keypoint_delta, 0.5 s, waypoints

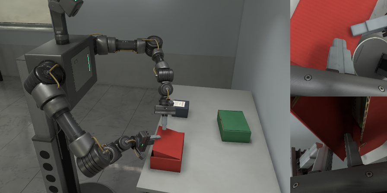R 52 830 1102, 84 23 48, -30 95 6, 21. L 91 784 1143, -5 87 -50, -100 -8 -4, 0. Base. Camera 935, -1 46 89, 100 2 0

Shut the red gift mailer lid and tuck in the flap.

R500497500505486499496515501 L497527501496500501505500501
